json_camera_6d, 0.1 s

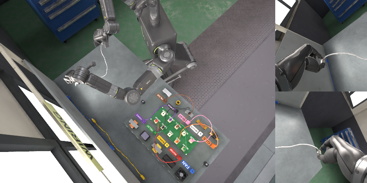R -242 -335 1125, 5 16 99, -99 -16 7, 0, tips 15 37 124, 16 59 125, 7 45 63, -10 42 56, -22 41 51. L -382 -60 1028, -10 47 88, 81 55 -20, 1, tips 15 -36 124, 16 -58 125, 7 -45 63, -10 -43 56, -22 -42 51. Base. Camera 1169, -1 -33 -94
{"right": {"position": [-0.242, -0.335, 1.125], "rotation": [-0.165, 0.974, -0.153, -0.985, -0.156, 0.071], "gripper": 0.000, "thumb": [0.015, 0.037, 0.124], "index": [0.016, 0.059, 0.125], "middle": [0.007, 0.045, 0.063], "ring": [-0.010, 0.042, 0.056], "little": [-0.022, 0.041, 0.051]}, "left": {"position": [-0.382, -0.060, 1.028], "rotation": [0.581, -0.685, 0.439, 0.807, 0.555, -0.203], "gripper": 0.001, "thumb": [0.015, -0.036, 0.124], "index": [0.016, -0.058, 0.125], "middle": [0.007, -0.045, 0.063], "ring": [-0.010, -0.043, 0.056], "little": [-0.022, -0.042, 0.051]}, "base": [0.000, 0.000, 0.000]}

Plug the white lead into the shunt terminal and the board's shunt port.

{"right": {"position": [-0.244, -0.327, 1.123], "rotation": [-0.119, 0.970, -0.212, -0.992, -0.110, 0.054], "gripper": 0.000, "thumb": [0.017, 0.052, 0.118], "index": [0.018, 0.043, 0.119], "middle": [0.007, 0.045, 0.063], "ring": [-0.010, 0.043, 0.056], "little": [-0.021, 0.041, 0.051]}, "left": {"position": [-0.369, -0.053, 1.026], "rotation": [0.573, -0.723, 0.386, 0.817, 0.540, -0.200], "gripper": 0.000, "thumb": [0.017, -0.050, 0.119], "index": [0.018, -0.043, 0.120], "middle": [0.007, -0.045, 0.063], "ring": [-0.010, -0.042, 0.056], "little": [-0.021, -0.041, 0.052]}, "base": [0.000, 0.000, 0.000]}
